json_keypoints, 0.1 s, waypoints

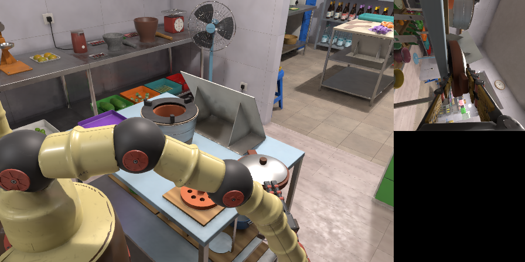R 734 27 825, 31 92 22, -6 -21 98, 36. Base. Camera 126 -585 1569, 39 76 -52, 90 -44 1
{"arm": {"points": [696.6, -83.7, 799.0, 735.9, 33.1, 797.6, 732.5, 21.3, 852.7]}, "base": [0.0, 0.0, 0.000]}

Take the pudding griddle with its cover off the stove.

{"arm": {"points": [696.5, -82.2, 783.9, 734.3, 30.7, 802.4, 732.7, 25.8, 823.0]}, "base": [0.0, -0.4, 0.000]}
